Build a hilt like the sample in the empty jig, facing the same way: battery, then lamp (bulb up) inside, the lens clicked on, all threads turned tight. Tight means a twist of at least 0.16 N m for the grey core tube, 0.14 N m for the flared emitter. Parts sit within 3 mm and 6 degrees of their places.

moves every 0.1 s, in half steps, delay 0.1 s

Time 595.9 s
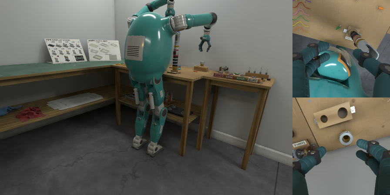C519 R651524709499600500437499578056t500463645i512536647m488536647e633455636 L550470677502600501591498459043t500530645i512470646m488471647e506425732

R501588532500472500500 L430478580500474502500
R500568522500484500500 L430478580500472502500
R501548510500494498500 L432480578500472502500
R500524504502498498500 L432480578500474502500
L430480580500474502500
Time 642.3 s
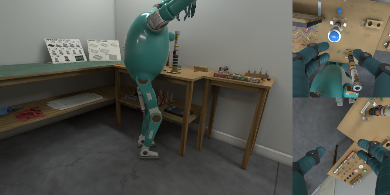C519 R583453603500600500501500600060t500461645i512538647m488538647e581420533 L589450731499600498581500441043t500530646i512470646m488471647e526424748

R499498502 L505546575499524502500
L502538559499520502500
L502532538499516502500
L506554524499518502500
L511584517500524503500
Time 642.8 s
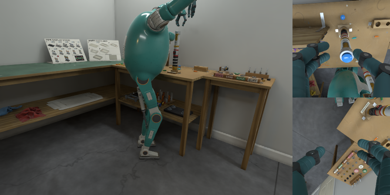C519 R583453603500600500501500600060t500461645i512538647m488538647e581420533 L590462746497600496568499427043t500530646i512470646m488471647e524431752

L511604515500528503500
R500500500 L509610511499530502500
L509610508497530503500
L509610505497530503500e506512502
L510612503497532503500
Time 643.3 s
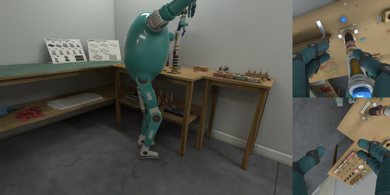C519 R583453603500600500501500600060t500461645i512538647m488538647e581420533 L593490749493600497547500412043t500530646i512470646m488471647e523437755

L512610502499532502500
L510612503500530503500
L509612502499530504500
L510610501499530504500
L510610501500530503500e548518493
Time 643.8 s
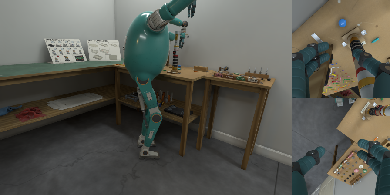C519 R583453603500600500501500600060t500461645i512538647m488538647e581420533 L595520750489599498520500402043t500530646i512470646m488471647e530441755

L510612501500528503500e549522491
L510612501499526502500e553528490
L510610501499522502500
L508604499500516500500
L507584498500508500500
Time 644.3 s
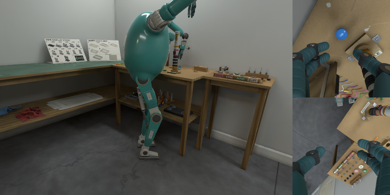C519 R583453603500600500501500600060t500461645i512538647m488538647e581420533 L598550750486599500497500400043t500530646i512470646m488471647e544448752

L504558498
L503528500
L500508500501500498500
L500500500
hold
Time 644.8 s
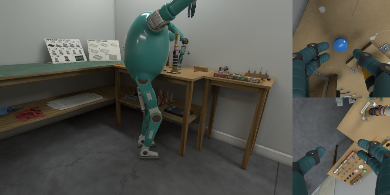C519 R583453603500600500501500600060t500461645i512538647m488538647e581420533 L598560750486599501495500400043t500530646i512470646m488471647e550455751

L500502500
L497516500
L494532500
L494538500
L498534499
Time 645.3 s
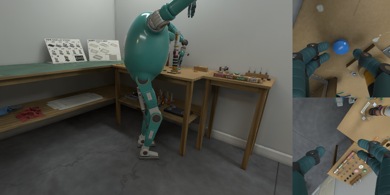C519 R583453603500600500501500600060t500461645i512538647m488538647e581420533 L598565750486599501495500400043t500530646i512470646m488471647e551457751

L500522500
hold
hold
Lt500496500i500504500m500505500
Lt500495500i500505500m500506500
Lt500495500m500506500
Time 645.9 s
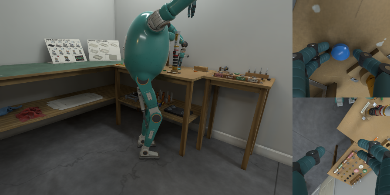C519 R583453603500600500501500600060t500461645i512538647m488538647e581420533 L598569750486599501495500400041t500530646i512471646m488472647e552459750

Lt500495500i500505500m500506500
Lt500495500i500505500m500506500
Lt500495500i500505500m500506500
Lt500501500i500505500m500501499
Li500505500
